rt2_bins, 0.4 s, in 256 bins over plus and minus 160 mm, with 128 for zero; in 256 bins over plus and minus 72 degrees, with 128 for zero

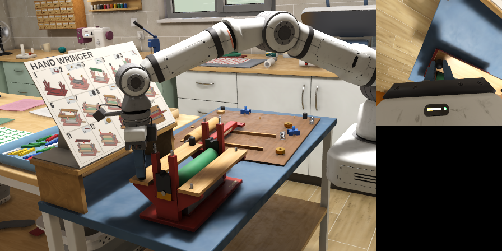R 495 583 130, 1 1 -100, 57 -82 0, 18. Base. Camera -148 1259 528, 56 -77 -30, -82 -57 -6

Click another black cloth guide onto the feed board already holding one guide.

0 128 128 139 128 128 128 255 128 128 128
